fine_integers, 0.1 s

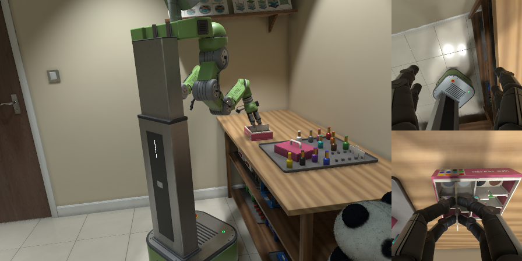R 472 -141 90, 24 -18 -95, 60 80 0, 0, tips 18 -7 146, 18 7 146, -18 7 146, -18 -7 146. L 474 342 147, 0 0 -100, 62 -79 0, 126, tips 18 74 147, 18 -74 147, -18 -74 147, -18 74 147. Base. Camera -961 -1215 581, 63 72 -27, 74 -67 -8
47233,-14084,9027,9038,26996,-1342,0,1840,-693,14613,1842,687,14609,-1842,711,14593,-1842,-671,14588,47362,34231,14651,29675,10293,15,12610,1842,7400,14657,1842,-7406,14655,-1842,-7406,14654,-1842,7408,14654,0,0,0

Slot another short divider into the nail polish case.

47222,-14033,8474,9036,26990,-1339,0,1840,357,14137,1842,-867,13855,-1842,-742,13886,-1842,706,13894,47360,34221,14652,29686,10296,20,12610,1842,7400,14657,1842,-7407,14654,-1842,-7407,14654,-1842,7408,14653,0,0,0
